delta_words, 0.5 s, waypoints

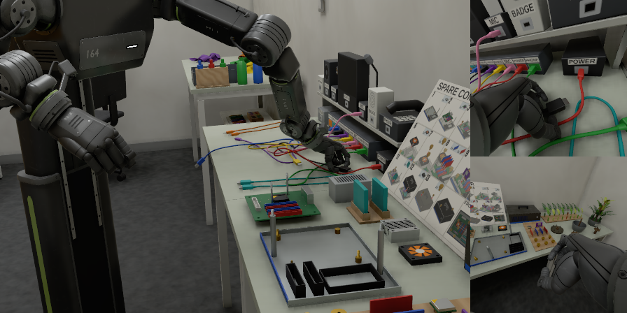R -188 258 796, 31 87 39, 78 0 -63, 8, tips 15 25 91, 15 55 92, 5 36 62, -8 34 56, -18 33 50. L 272 521 1461, 31 90 -31, -69 -1 -72, 18, tips 13 -18 90, 14 -61 92, 5 -37 62, -8 -34 55, -18 -33 50. Base. Camera 519, -2 30 95, 100 6 0

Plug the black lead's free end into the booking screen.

R right 0 open 1i500500500m500500500r500500500l501499500 L right 3 down 1 near 3 tipaway 0 close 7t501495500i501506500m500500500r500500500l501500500 B500500500
